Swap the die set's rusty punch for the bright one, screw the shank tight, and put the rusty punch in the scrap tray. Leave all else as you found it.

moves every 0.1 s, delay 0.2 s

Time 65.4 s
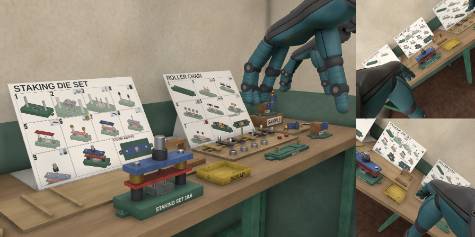C510 R576522481499600500430500572096t515488623i521606624m504606625r487607622e678504485 L535516374500600499571500429096t515512623i521394624m504394625r487393622e549503273

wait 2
L501501501500500499500
L504503503501501497500
L506504506502502495500
L509505508503503492500e500500499
L511507510503504490500e499500500
L514508512504504488500e499500501
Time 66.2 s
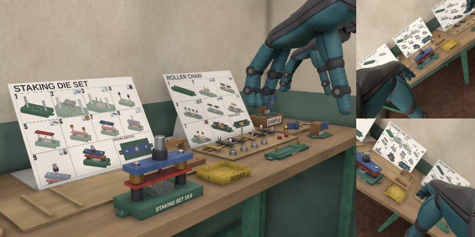C510 R576522481499600500430500572096t515488623i521606624m504606625r487607622e678504485 L537517375503600501570498428096t515512623i521394624m504394625r487393622e549504273

L517508514505504486500e498502502
L520507516506504484500e498502502
L521506517507504481500e498503503
L523504518508504479500e498502503
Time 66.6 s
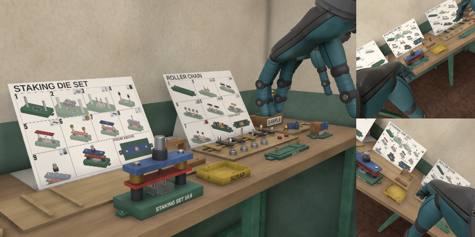C510 R576522481499600500430500572096t515488623i521606624m504606625r487607622e678504485 L543520380520598505565491425096t515512623i521394624m504394625r487393622e549504274

L524502519509503477500e499502502
L524498520509502475500e498502502
L523495521510500472500e498503503
L520492522510499470500e497503505
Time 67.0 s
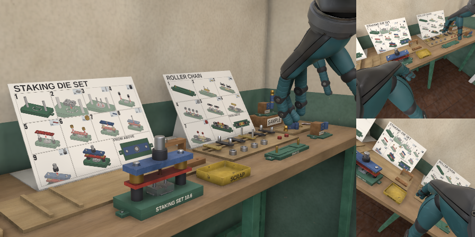C510 R576522481499600500430500572096t515488623i521606624m504606625r487607622e678504485 L553522388547587513557481420096t515512623i521394624m504394625r487393622e548506275

L517488522510497469500e497503505
L511484524510494467500e497503505
L504482524510492465500e498504503
L496482525509489464500e497503506
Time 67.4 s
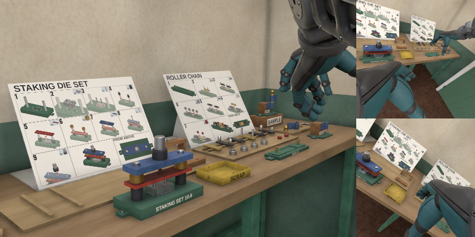C510 R576522481499600500430500572096t515488623i521606624m504606625r487607622e678504485 L563518397578558524548471417096t515512623i521394624m504394625r487393622e546507278

L487483526508486463500e497503506
L477485526506484462500e497504505
L466490525504481461500e497502506
L456498524502479461500e497501505
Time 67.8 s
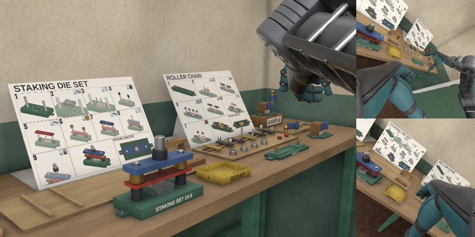C510 R576523481499600500430500572096t515488623i521606624m504606625r487607622e678504485 L563509408590511541542458419096t515512623i521394624m504394625r487393622e545508280

L448509522500476460500e497502506
L441520519497474460500e497503506
L435533514494472461500e497502506
L433545508491471462500e497502506
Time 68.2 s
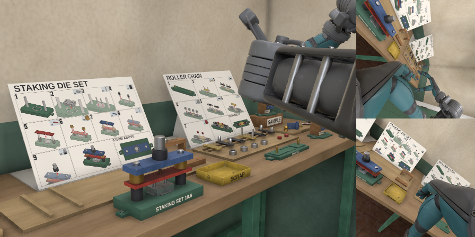C510 R576522481499600500430500572096t515488623i521606624m504606625r487607622e678504485 L545506419567464565535439429096t515512623i521394624m504394625r487393622e544509283

L435556502489470463500e496500508
L442561499488471464500
L453556500487473467500
L469543508488477471500e491500521
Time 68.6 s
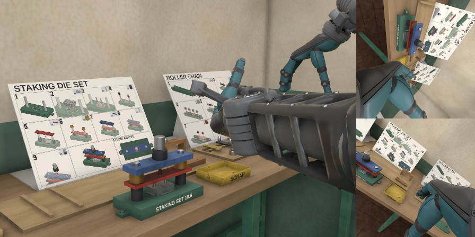C510 R576522481499600500430500572096t515488623i521606624m504606625r487607622e678504485 L516522424511451586521416450096t515512623i521394624m504394625r487393622e543510285

L487524520488481476500e489499527
L506512531487487478500e488498533
L517501537486491481500e487491541
L520501535482493482500e489490542
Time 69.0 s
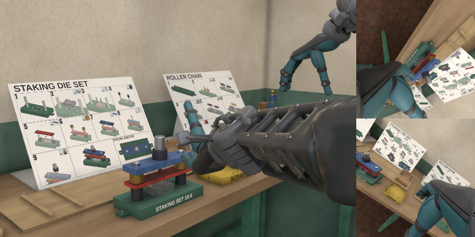C510 R576522481499600500430500572096t515488623i521606624m504606625r487607622e678504485 L500542427464472589497405469096t515512623i521394624m504394625r487393622e539510293

L517505526478493484500e491487542
L511511514475493487500e494486539
L505514502473494490500e496483535
L502513492472495491500e498483530
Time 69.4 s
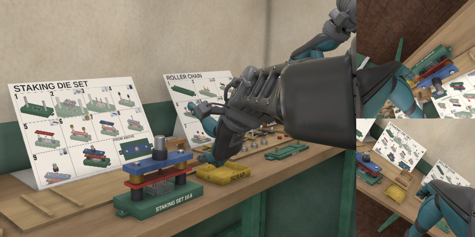C510 R576522481499600500430499572096t515488623i521606624m504606625r487607622e678503485 L507544440450504587475404490096t515512623i521394624m504394625r487393622e535507310

Re500502500 L501511483472496492500e500483526
L502507478472498492500e501481521
L504504474472500492500e502480518
L506500471473502491500e502483517
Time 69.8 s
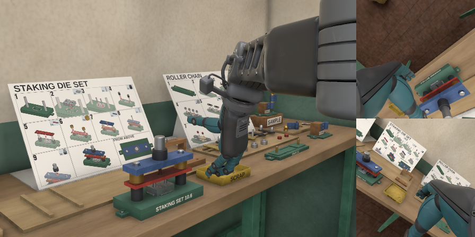C510 R576522481499600500430499572096t515488623i521606624m504606625r487607622e678503485 L508551437448542574463410524096t515512623i521394624m504394625r487393622e534500323

L508497469474502489500e503483513
L510495469476502488500e503484513
L512493469478501487500e503485511
L513492469479501486500e503487510
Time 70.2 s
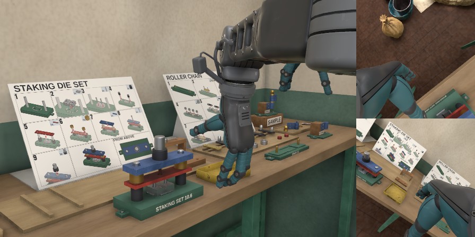C510 R576522481499600500430499572096t515488623i521606624m504606625r487607622e678503485 L511552425456573553454431556096t515512623i521394624m504394625r487393622e535492330

L513491469481500486500e503487507
L513490471482500486500e503489507
L512489473484499487500e503489505
L510489477487499488500e502492504
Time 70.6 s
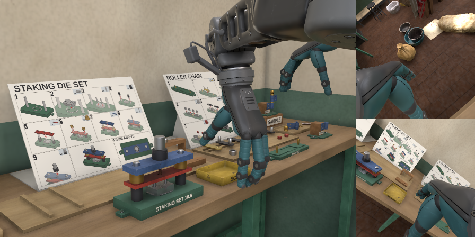C510 R576522481499600500430500572096t515488623i521606624m504606625r487607622e678504485 L517549412473592530444460573096t515512623i521394624m504394625r487393622e536487333

L509488481489499490500e502492503
L508489484490499491500e502494503
L507490487492500492500e502494503
L505492490494500493500e502495502
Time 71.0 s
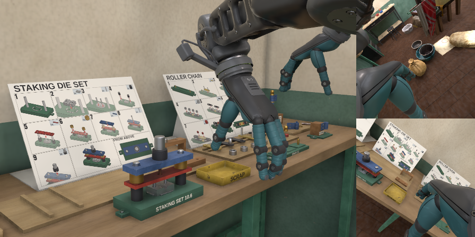C510 R576522481499600500430500572096t515488623i521606624m504606625r487607622e678503485 L522545401489599511439485578096t515512623i521394624m504394625r487393622e537483334

L503493492496500495500
L502495495497499497500
hold
L501499499499500499500
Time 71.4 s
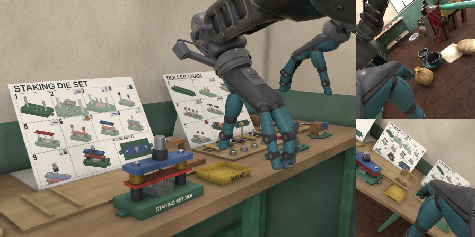C510 R576522481499600500430500572096t515488623i521606624m504606625r487607622e678504485 L525541396498600502438498578096t515512623i521394624m504394625r487393622e538481335

L500500500
L500500500
hold
B502500499
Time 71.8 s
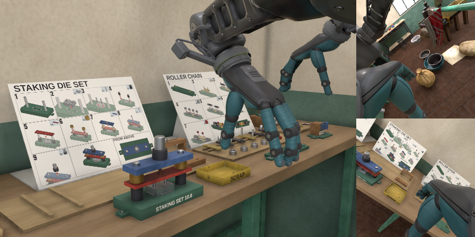C510 R576522481499600500430500572096t515488623i521606624m504606625r487607622e678504485 L525540396500600500438500578096t515512623i521394624m504394625r487393622e538481335

B510500497
B522500493
B536500489
B549501485
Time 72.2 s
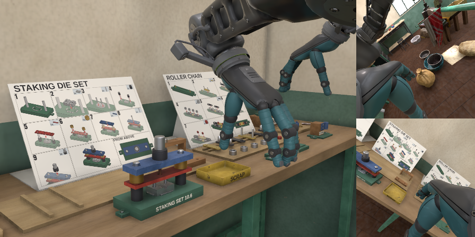C510 R576523483499600500431500572096t515488623i521606624m504606625r487607622e678504485 L524541397500600500438500578096t515512623i521394624m504394625r487393622e537481337

B558501482
B564502480
B567503479
B567504478
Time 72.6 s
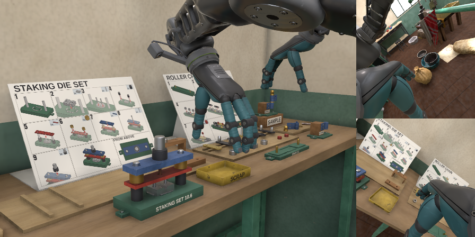C510 R567522501499600500434499575096t515488623i521606624m504606625r487607622e670504498 L511540418500600500441500581096t515512623i521394624m504394625r487393622e524481354

B563504479
B557505482
B548505485
B536505488
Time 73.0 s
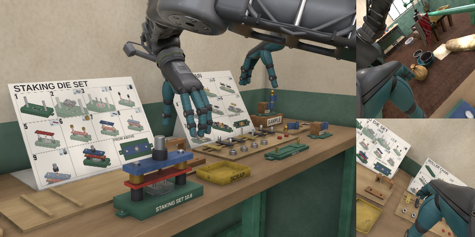C510 R556522526499600500438499579096t515488623i521606624m504606625r487607622e659504516 L495540446500600500447500584096t515512623i521394624m504394625r487393622e504481382

B523503492
hold
hold
hold
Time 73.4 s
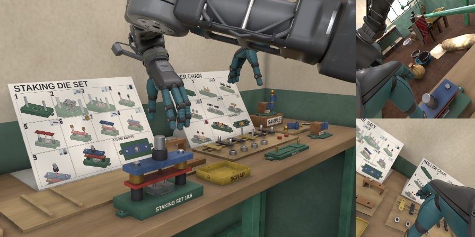C510 R550522538499600500441499581096t515488623i521606624m504606625r487607622e652504526 L487540460500600500449500586096t515512623i521394624m504394625r487393622e492481398

hold
hold
hold
hold
